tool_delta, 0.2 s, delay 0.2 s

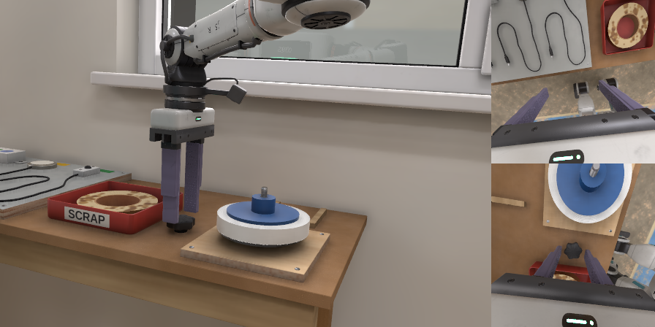R -93 217 719, 0 100 0, -36 0 -93, 58. L -475 72 732, 0 100 0, 93 0 -37, 128. Base. Camera 253, 1 18 98, 100 -6 0

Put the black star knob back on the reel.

R499500520500500500500 B500500500
